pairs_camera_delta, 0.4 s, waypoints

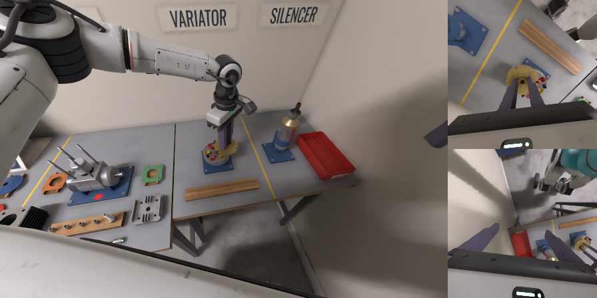R 400 -7 221, 0 65 76, -98 -15 13, 128. L 7 -22 560, 0 64 76, -58 63 -52, 25. Base. Head 11 49. Camera 1336, 0 -65 -76

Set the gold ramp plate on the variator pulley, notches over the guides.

R: position x=+0 y=+0 z=+0 rotation rx=+0.0 ry=+0.1 rz=-0.1 | L: position x=-36 y=+4 z=+0 rotation rx=-0.2 ry=-0.2 rz=+0.4 grip=-8 | base forward=+0 left=+0 turn_left=+0.0 | head pan=-0.1 tilt=+0.0
